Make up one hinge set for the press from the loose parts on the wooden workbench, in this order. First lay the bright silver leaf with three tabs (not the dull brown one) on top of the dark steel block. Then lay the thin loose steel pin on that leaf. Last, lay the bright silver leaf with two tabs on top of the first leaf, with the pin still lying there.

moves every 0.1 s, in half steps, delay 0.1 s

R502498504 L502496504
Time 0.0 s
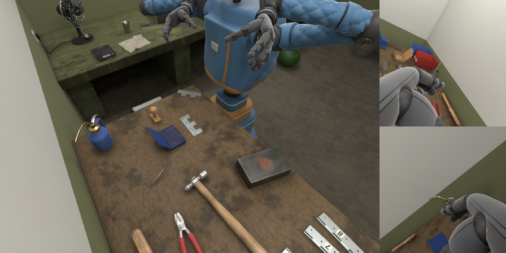C549 R483588459526526407404514477096t517487622i529606624m506607625r482607621e436595551 L529571387415534460456498590096t517513622i529394624m506393625r482393621e631569408

Lm500502500
Lm500519499r501511502
Lm500544486r504542495
Li500501500m500555464r505563468
Lm500540458r503550450
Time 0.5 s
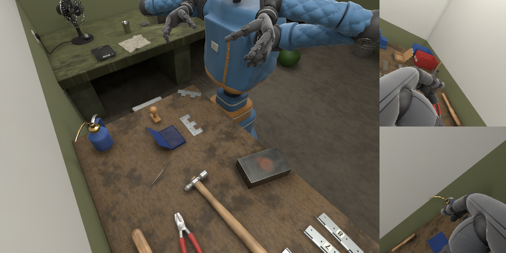C549 R483588459526526407404514477096t517487622i529606624m506607625r482607621e436595551 L529571387415534460456498590085t517513622i529394624m506428617r485424620e631569408

Lm500517470r501523457
hold
Lm500502494r500501493
Lm500501495r500499495
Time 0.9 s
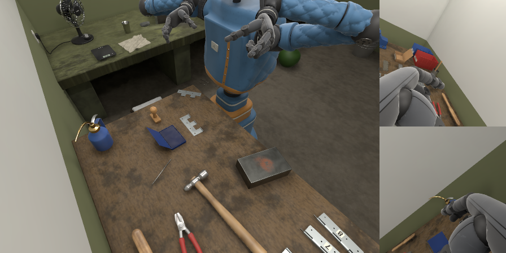C549 R483588459526526407404514477096t517487622i529606624m506607625r482607621e436595551 L529570387415534460456498590071t517513622i529395624m506456579r487461571e631569408

R499502503 L499502503
R498516501e496532493 L498516501e501502511
R498532501e493554483 L495534498502500499500e501510518
R498544501e490562481 L487552493503500496500e491526505
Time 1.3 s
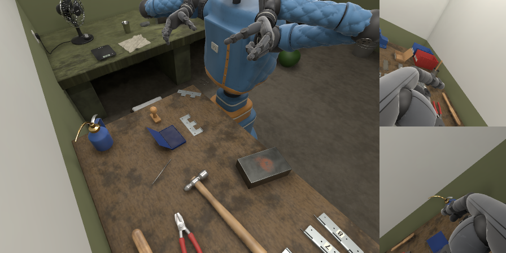C549 R483592459526526407404514477096t517487622i529606624m506607625r482607621e435598551 L529574386415534460456498590071t517513622i529395624m506457575r487460567e631569408

R498548501e491560482 L484560491503500496500e482536492
R501546502e491556484 L484560491503500496500e481540485
R502538504500500500500e491550484 L487552493503500496500e482538487
R498534501501500497500e491546484 L488546495503500496500e484536491
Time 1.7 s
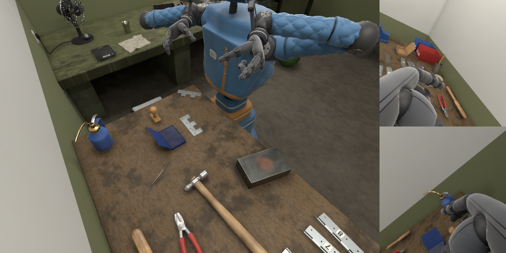C549 R482602459525526407404514478096t517487622i529606624m506607625r482607621e433611547 L525587383416538460456497590071t517513622i529395624m506457575r487460567e628577408

R494544497e489552488 L487550493503500496500e481538490
R487554493503500496500e488558491 L484554491503500496500e480538488
R487552493503500496500e486556491 L485550492503500496500e480538488
R491536496501500497500e487546489 L489536497501500497500e484538491
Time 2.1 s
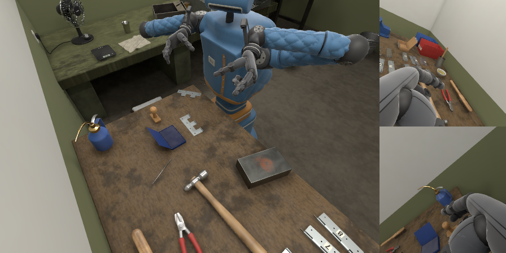C549 R480613457526527407404517478096t517487622i529606623m506607625r482607621e431622543 L522600381417541461456497590071t517513622i529395624m506457575r487460567e625586405

R498514501e494524492 L497516499e491522496
Le496504500
hold
hold
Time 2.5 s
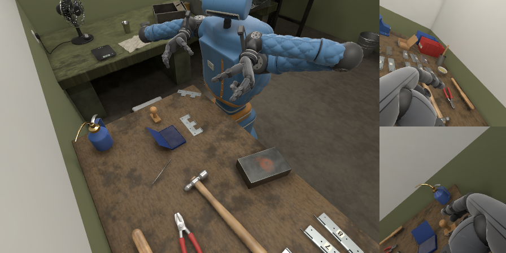C549 R479616457526527407404517478096t517487622i529606624m506607625r482607621e430627541 L521603381418542461456497590071t517513622i529395624m506457575r487460567e623591404

R498502501
hold
L500498504
L498502505503502501500
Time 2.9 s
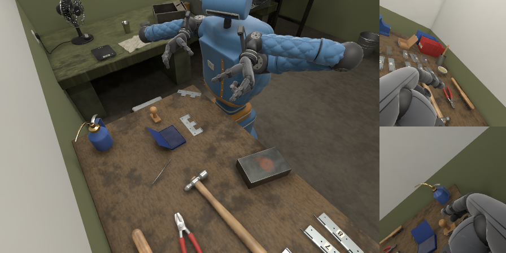C549 R479617457526527407404518478096t517487622i529606623m506607625r482607621e430628541 L521603380418542461456497590071t517513622i529395624m506457575r487460567e623591404

L497506506508504502500
L495510507514504506500e501506497
L493514513519506510500e502506499
L489516517525508512500e505510497
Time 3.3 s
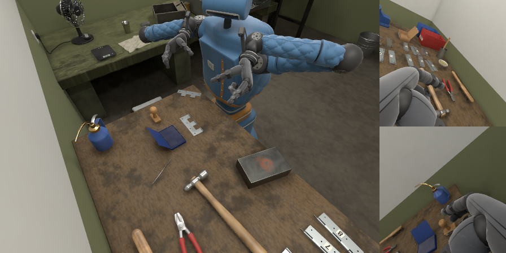C549 R479617457526527407404518478096t517487622i529606623m506607625r482607621e430628541 L519606382415542467459488590071t517513622i529395624m506457575r487460567e623593404

L486518521530510513500e504514495
L482522526534512516500e505518493
L479520534538514520500e505520493
L479516541545516521500e504524491
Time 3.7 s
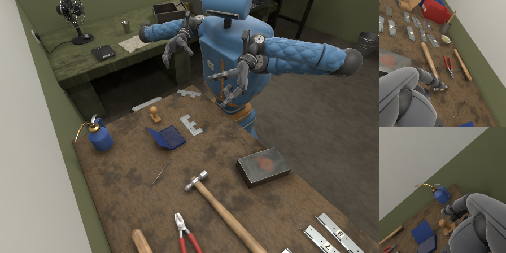C549 R479617457526527407404518478096t517487622i529606624m506607625r482607621e430628541 L515611387409538484469462587071t517513622i529395624m506457575r487460567e625596403

L474510545550516525500e503528489
L473504551555516530500e503530489
L473494555560516531500e502532487
L473480560565518533500e500534487
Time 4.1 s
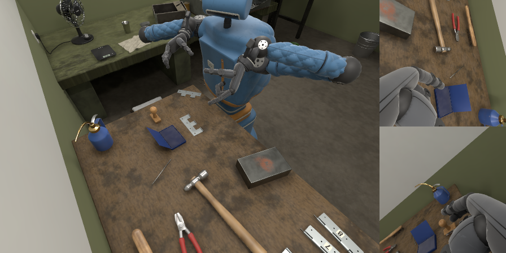C549 R479617457526527407404518478096t517487622i529606623m506607625r482607621e430628541 L509612398402519507490426567071t517513622i529395624m506457575r487460567e626602401

L474468562569518536500e494536485
L475456559574518537500e492540481
L480440556580518539500e491538482
L487428548585516540500e488542482
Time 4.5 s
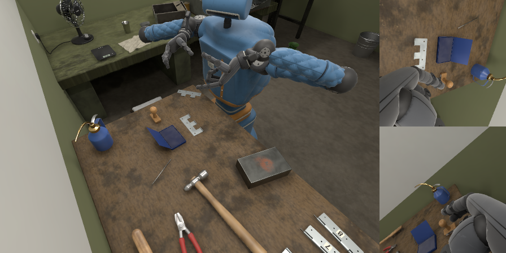C549 R479617457526527407404518478096t517487622i529606623m506607625r482607621e430628541 L503603411404483521520404517071t517513622i529395624m506457575r487460567e626610398

L491416534587516540500e481544478
L495410521591516538500e476542477
L500408504596516535500
L502408487598516534500
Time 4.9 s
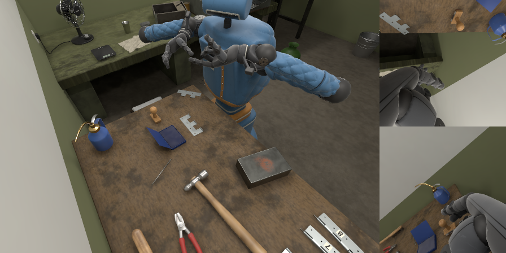C549 R479617457526527407404518478096t517487622i529606624m506607625r482607621e430628541 L502584416416446506544425451071t517513622i529395624m506457575r487460567e623618394

L502414470599516533500
L500426454601514528500
L496442441603514522500
L490458435603516518500
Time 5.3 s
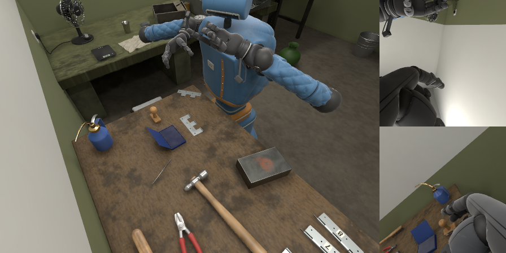C549 R479617457526527407404518478096t517487622i529606623m506607625r482607621e430628541 L502566406427439467546492412071t517513622i529395624m506457575r487460567e617626389

L481478431601514511500e447526476
L470500432600514505500e447520478
L461520439597512498500
L456536451594510493500
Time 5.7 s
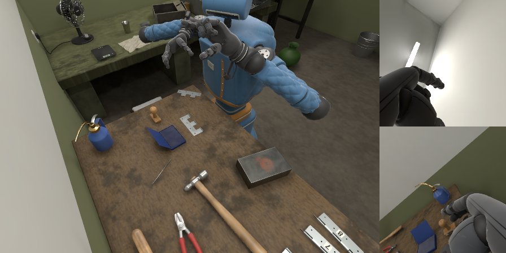C549 R479617457526527407404518478096t517487622i529606623m506607625r482607621e430628541 L497565389425473439536561429071t517513622i529395624m506457575r487460567e608630385

L450552466591510488500
L446564479585510481500e445498486
L448574496581508477500e449492489
L452578512575504471500e449490489
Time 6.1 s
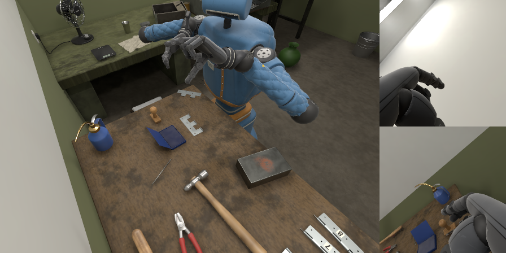C549 R479617457526527407404518478096t517487622i529606623m506607625r482607621e430628541 L485580382421525444541589480071t517513622i529395624m506457575r487460567e596631382

L459584524568504466500e448488492
L469584535562500462500e455486492
L481584533553496460500e457484496
L495578528544492460500e461484498
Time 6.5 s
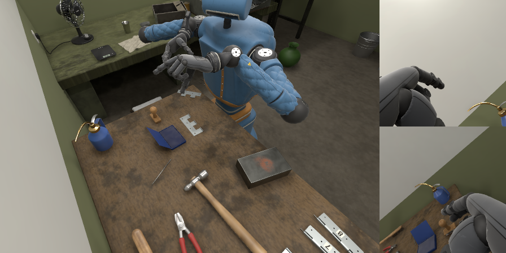C549 R479617457526527407404518478096t517487622i529606623m506607625r482607621e430628541 L477601388433567469564574523071t517513622i529395624m506457575r487460567e586628380

L507572521537488460500e468482499
L515564519531486461500e470482500
L521556518526484463500e475484500
L524548519521486466500e478484501
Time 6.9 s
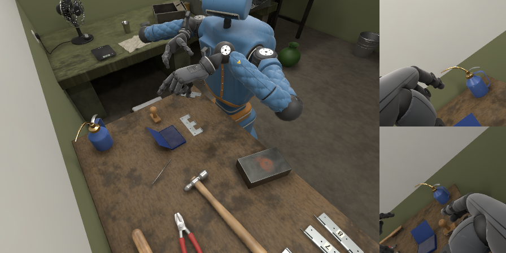C549 R479617457526527407404518478096t517487622i529606623m506607625r482607621e430628541 L479618393459590486578542546071t517513622i529395624m506457575r487460567e580624380

L526540518517488468500
L526534515513488470500
L525528514510490472500
L525520512510490476500e483488502
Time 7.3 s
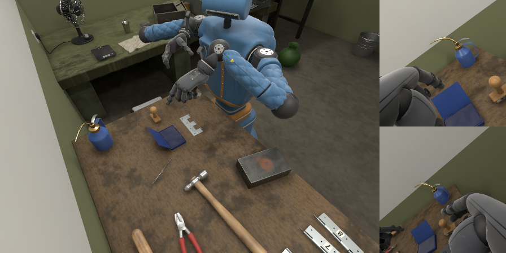C549 R479617457526527407404518478096t517487622i529606623m506607625r482607621e430627541 L486628396483598495580517558071t517513622i529395624m506457575r487460567e576622380

L523516513507492480500e488488502
L519512510505494484500e489492501
L515508508502496487500e494492501
L510504506502496490500
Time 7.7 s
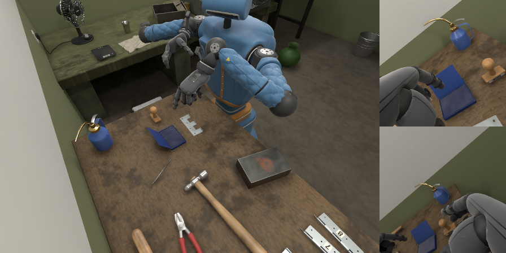C549 R479617457526527407404518478096t517487622i529606623m506607625r482607621e430628541 L491632398497600500578503563071t517513622i529395624m506457575r487460567e573619380

L506498503
L502498504
hold
hold
hold
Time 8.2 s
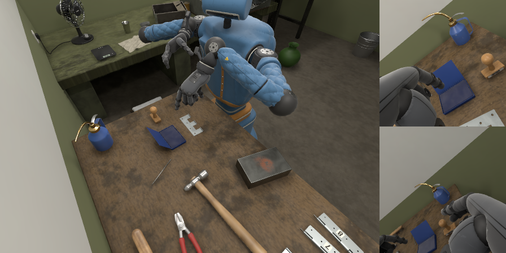C549 R479617457526527407404518478096t517487622i529606623m506607625r482607621e430628541 L492633399500600500577500564071t517513622i529395624m506457575r487460567e573618380

hold
hold
L502496504
L503494505
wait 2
R500496504 L501502502i500501501
R495484512 L501522502t500494502i499511502
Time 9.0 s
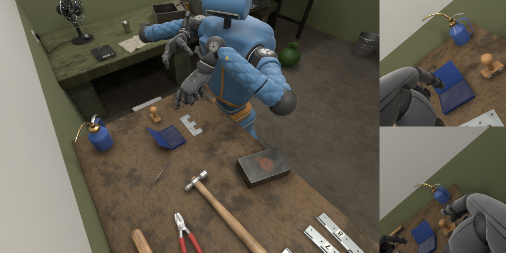C549 R479617457526527407404518478096t517487622i529606624m506607625r482607621e430628541 L492632399500600500577500564071t517513622i529395624m506457575r487460567e573618380

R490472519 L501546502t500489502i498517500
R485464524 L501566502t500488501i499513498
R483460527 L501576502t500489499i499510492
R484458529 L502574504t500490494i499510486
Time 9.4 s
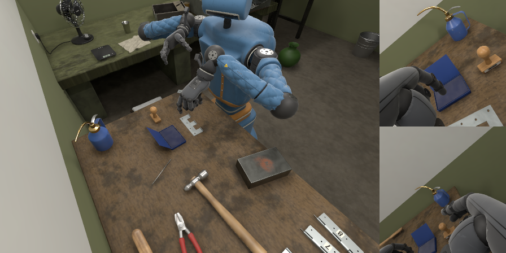C549 R477612460526527407404518478096t517487622i529606623m506607625r482607621e429625545 L492642399500600500577500564053t517503624i527411624m506457575r487460567e575623380

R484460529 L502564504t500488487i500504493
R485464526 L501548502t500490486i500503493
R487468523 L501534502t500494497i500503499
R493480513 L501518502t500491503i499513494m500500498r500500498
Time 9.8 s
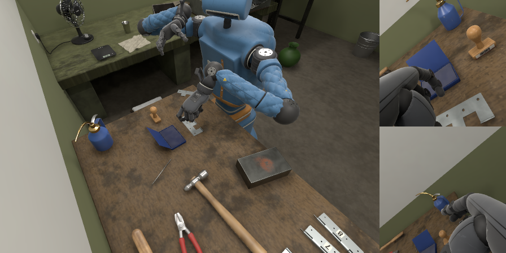C549 R473604466526527407404518478096t517487622i529606623m506607625r482607621e428621552 L492657399500600500577500564033t517487612i527420613m506457575r487460567e579629379

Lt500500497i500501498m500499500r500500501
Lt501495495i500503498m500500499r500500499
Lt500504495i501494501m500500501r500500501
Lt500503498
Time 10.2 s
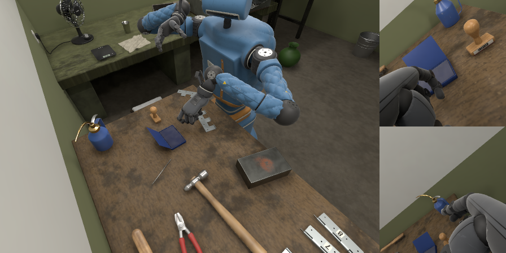C549 R472602467526527407404518478096t517487622i529606623m506607625r482607621e427620554 L492659399500600500577500564026t518483610i526426609m506456574r487460566e579630379

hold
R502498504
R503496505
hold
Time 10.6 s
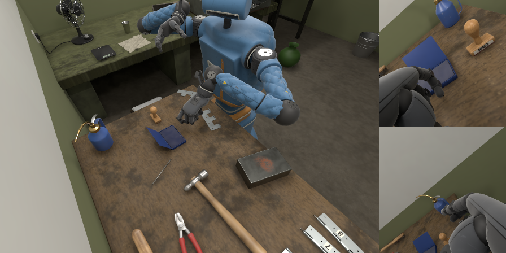C549 R472602467526527407404518478096t517487622i529606623m506607625r482607621e427620554 L492659399500600500577500564030t517485608i527422610m506456575r487460567e579630379

hold
hold
L506488503t500495499i500504499
L513480507
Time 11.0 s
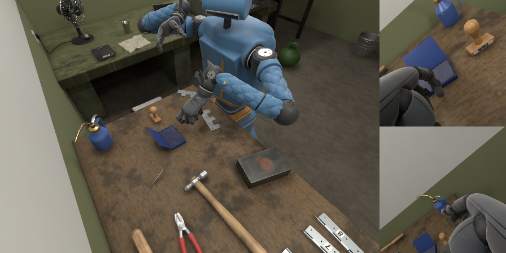C549 R472602467526527407404518478096t517487622i529606623m506607625r482607621e427620554 L492659399500600500577500564030t517485608i527422610m506456575r487460567e579630379

L521480509500492500500i500504500
L526484511500480500500t500497500i500505500e500484500
L526488511500472500500t500497500e491486500
L524490510499468498500i500503500
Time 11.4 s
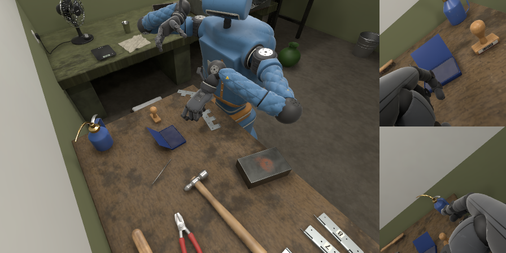C549 R472602467526527407404518478096t517487622i529606623m506607625r482607621e427620554 L496656401499600500570500571021t518480607i526428609m506456575r487460567e580628379

L522492511499466498500t500501500i500501500
L522494511500464500500t500498500i500504499m500500499r500500499e476484502
L521496509500464500500t500500501i500501500m500500501r500499500e479474502
L518496508499464498500t500498499i500503499m500499500r500500499e476474502
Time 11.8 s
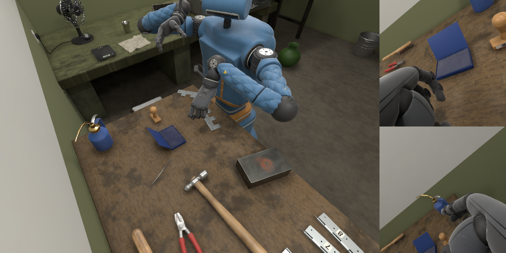C549 R472602467526527407404518478096t517487622i529606623m506607625r482607621e427620554 L501655402500600500549500587018t518478607i526432608m506456574r487460566e576626380

L518496508499464498500t500499500i500498501m500500501r500500501e474476503
L516496509500464500500e480464504
L518498508500464500500e486448508
L518496508500464500500e487446509
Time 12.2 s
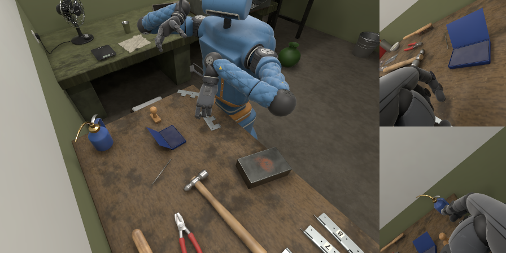C549 R472602467526527407404518478096t517487622i529606623m506607625r482607621e427620554 L505655404500600500523500597017t518477608i526431609m506456575r487460567e572619380

L518498508500464500500e483448511
L518500508502466499500e487454514
L518498508500466500500e485456515
L520498507499464498500e483462514
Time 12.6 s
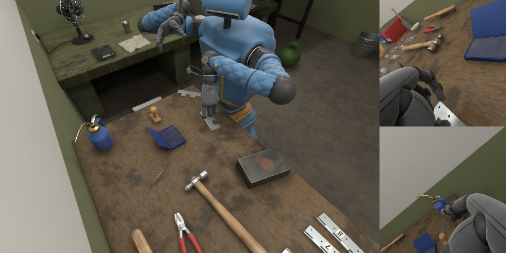C549 R472602467526527407404518478096t517487622i529606623m506607625r482607621e427620554 L509655405500600500496500600017t518477608i526430609m506456575r487460567e570607383

L520500507499464498500e483472511
L519502510500464500500e483476511
L519504510500464500500e485478510
L521506509500466500500e488478511
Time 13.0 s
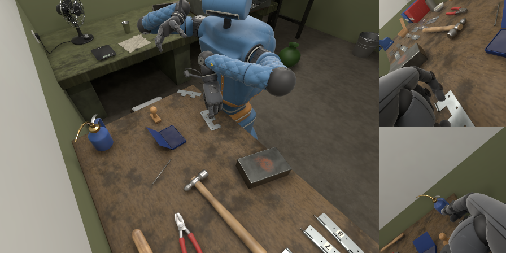C549 R472602467526527407404518478096t517487622i529606623m506607625r482607621e427620554 L513656407500600500468500595017t518477608i526430609m506456575r487460567e567600386

L521512509500470500500e491482509
L518516508500476500500e491484509
L510510506500486500500e493494504
Le496500500
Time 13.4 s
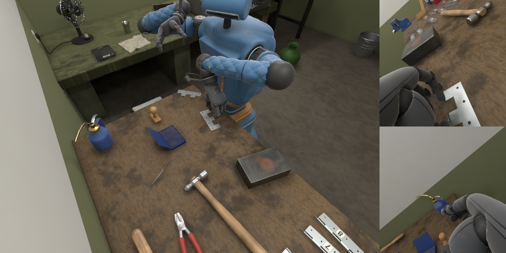C549 R472602467526527407404518478096t517487622i529606623m506607625r482607621e427620554 L517659408500600500449500586017t518477608i526430609m506456575r487460567e565595388

hold
hold
L501500502
L501502502e496496502
L503506501e497488506
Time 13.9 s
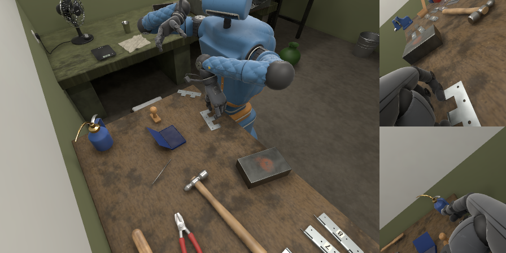C549 R472602467526527407404518478096t517487622i529606623m506607625r482607621e427620554 L517660408500600500449500586017t518477608i526430609m506456575r487460567e565595388

L500508500500500500500e494492506
L500508500e494492506
L502508499e496494505
L503506501e496492505
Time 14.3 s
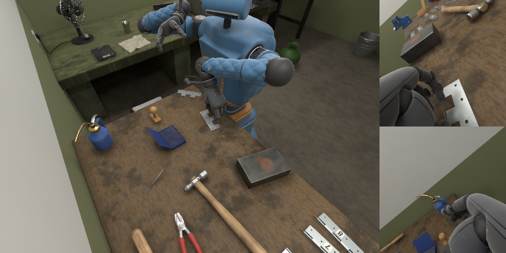C549 R472602467526527407404518478096t517487622i529606623m506607625r482607621e427620554 L517662408500600500449500586017t518477608i526430609m506456575r487460567e564593389

L501508502500498500500e493494504
L501508502e493494504
L501508502e494500501
L503506501e496502500
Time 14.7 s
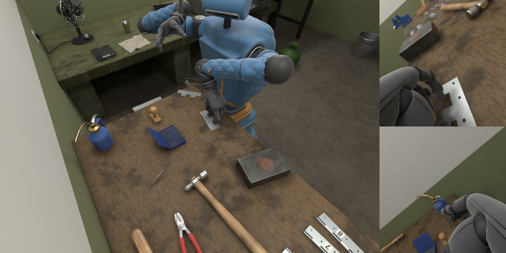C549 R472602467526527407404518478096t517487622i529606623m506607625r482607621e427620554 L517664408500600500448500585017t518477608i526430609m506456575r487460567e564591390

L503508501e495504498
L501508502e493504499
L501508502
L501508502
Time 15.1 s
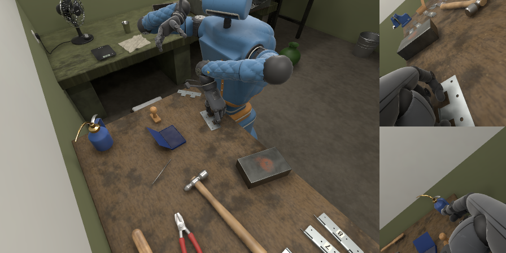C549 R472602467526527407404518478096t517487622i529606623m506607625r482607621e427620554 L517667408500600500448500585017t518477608i526430609m506456575r487460567e563592390

L501506502
L501504502
L501496502
hold
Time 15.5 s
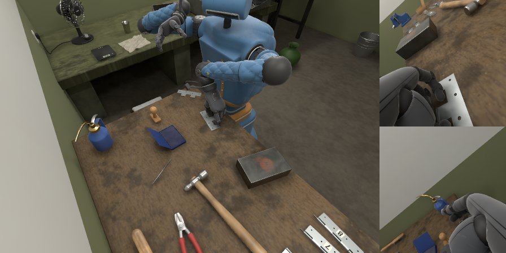C549 R472602468526527407404518478096t517487622i529606623m506607625r482607621e427620554 L517668408500600500448501585017t518477607i526430609m506456575r487460567e562592390

hold
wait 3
Lt500497500i500503500
Lt500495500i500505500
Li500505500
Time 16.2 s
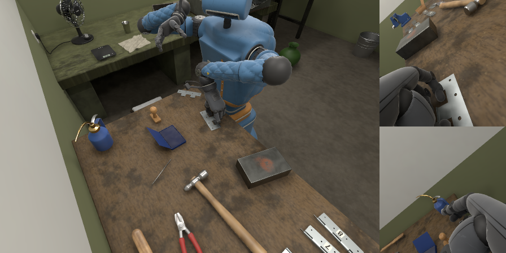C549 R472602467526527407404518478096t517487622i529606623m506607625r482607621e427620554 L517667408500600500448500585015t518475608i526432609m506456575r487460567e562592390

Li500505500
Li500505500
Lt500499500i500506500
Lt500501500i500501499
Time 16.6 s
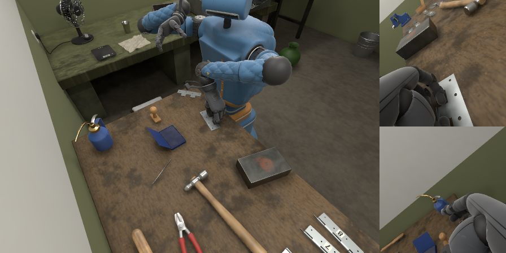C549 R472602467526527407404518478096t517487622i529606623m506607625r482607621e427620554 L517667408500600500448500585009t518472608i525438610m506456575r487460567e562592390

Lt500498499i500503498m500500499r500500499
L501500502t501493497i500506496m500500497r500500497
Lt501491496i499509495
L503500501t501491496m500500497r500500497
Lt501490496i499511495m500500497r500500497
Lm500500497r500500497
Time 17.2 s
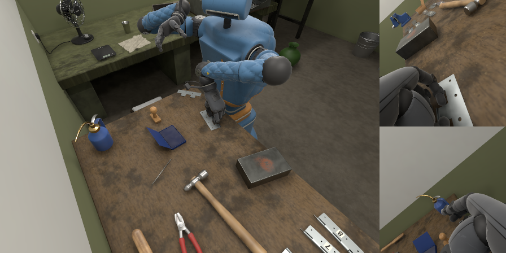C549 R472602468526527407404518478096t517487622i529606623m506607625r482607621e427620554 L517667408500600500448500585009t517472608i525438609m506456572r487460564e563592390

Lm500500497r500500497
hold
Lm500500497r500500497
hold
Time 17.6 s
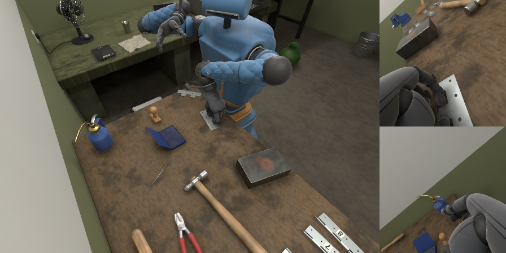C549 R472602468526527407404518478096t517487622i529606623m506607625r482607621e427620554 L517667408500600500448500585009t517472608i525438609m506456569r487460560e563592390

Lm500500497r500499498
L503490501
L504478500
L507462492500506500500t502489495m500499498r500499499
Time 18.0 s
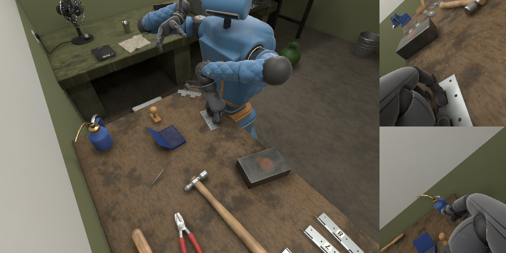C549 R472602467526527407404518478096t517487622i529606623m506607625r482607621e427620554 L517667408500600500448500585009t517472608i525439610m506456565r487459558e563592390

L512450484500512500500
L521440468500520500500
L530438450500530500500
L538446439500534500500
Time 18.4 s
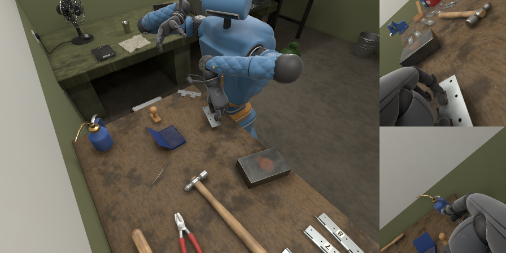C549 R472602468526527407404518478096t517487622i529606623m506607625r482607621e427620554 L519657403501600500456500590009t517472608i525438610m506455563r487458557e573591389

L541458437500536500500
L539466438500536500500
L538472439498536501500
L536478440498536501500
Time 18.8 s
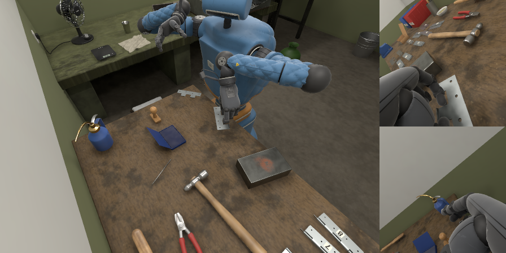C549 R472602467526527407404518478096t517487622i529606623m506607625r482607621e427620554 L528647389500600501481499598009t517472608i525438610m506455563r487458557e596601387

L537482442500536500500e565582503
L537484442497536499500e557580508
L539488441497536499500
L537488442498536501500
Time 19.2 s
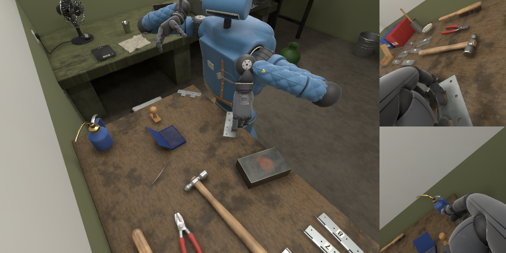C549 R472602467526527407404518478096t517487622i529606623m506607625r482607621e427620554 L536644375500600501509499600009t517472608i525438610m506455563r487458557e613618388

L538490439498536501500
L539492438500536500500
L540496435499536498500
L541498433498536501500
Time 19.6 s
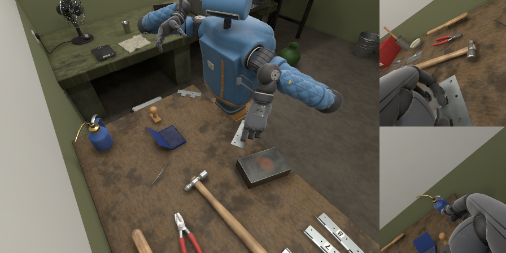C549 R472602467526527407404518478096t517487622i529606623m506607625r482607621e427620554 L544642361500600501536499593009t517472608i525438610m506455563r487458557e622630393

L543502432498536501500
L544506433498534501500
L541512437497528499500
L531516452497520499500
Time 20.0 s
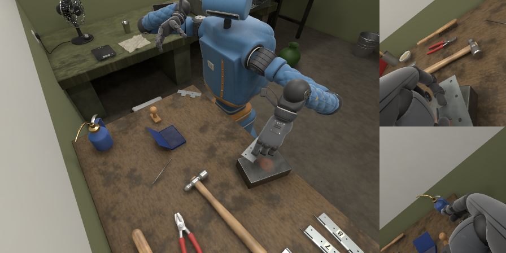C549 R472602467526527407404518478096t517487622i529606623m506607625r482607621e427620554 L553644345500600501559499580009t517472608i525438610m506455563r487458557e627636396

L518518470498514501500
L509512488
hold
hold
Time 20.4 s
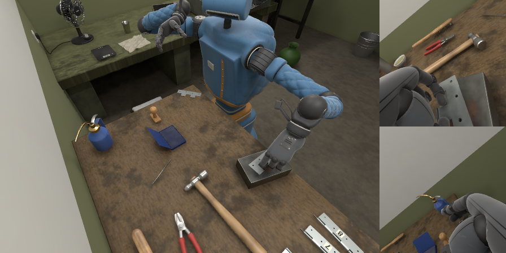C549 R472602467526527407404518478096t517487622i529606623m506607625r482607621e427620554 L558648337500600500568500573009t517472608i525438610m506455563r487458557e628637397

hold
hold
hold
L502508504
L502520504499498498500
